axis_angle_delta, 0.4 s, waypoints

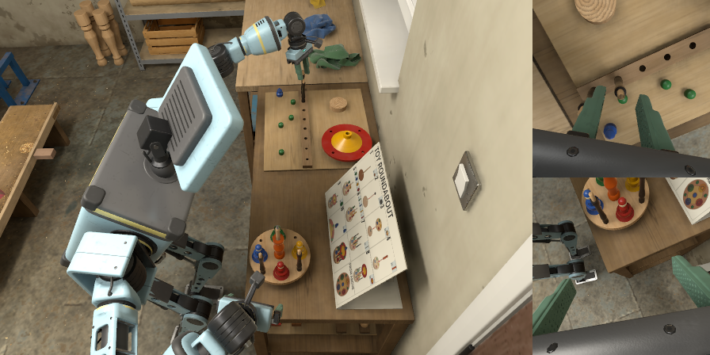R 412 -280 256, 4 54 -84, 100 -9 -1, 110. L 443 702 168, 18 -11 -98, -49 -87 1, 36. Base. Camera 550 -625 1190, -14 61 -78, 99 14 -6

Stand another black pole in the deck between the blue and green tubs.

right position: 0.0 0.0 0.0
left position: 0.0 0.0 -4.7; rotation: -0.19 0.98 0.03 0.1
base: 0.0 0.0 0.0
